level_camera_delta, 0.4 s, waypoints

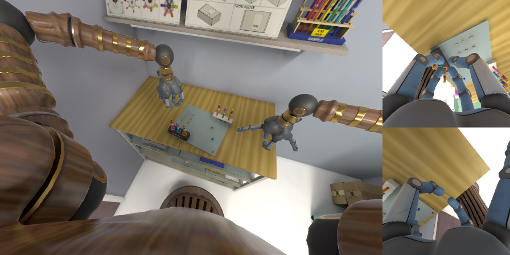R 402 629 316, 0 100 0, -40 0 -92, 18, tips 0 -19 163, 146 0 157, 0 19 163, -146 0 158. L -112 564 528, 0 100 0, 18 0 98, 22, tips 0 21 178, 21 0 179, 0 -21 179, -21 0 179. Base. Camera 1619, 0 84 54, 100 0 0

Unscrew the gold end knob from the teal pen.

R501500499500500500500t500500500i500500500m500500500r501500501 L526514421501476500501t500500500i500500500m500500500r500500500 B500500500
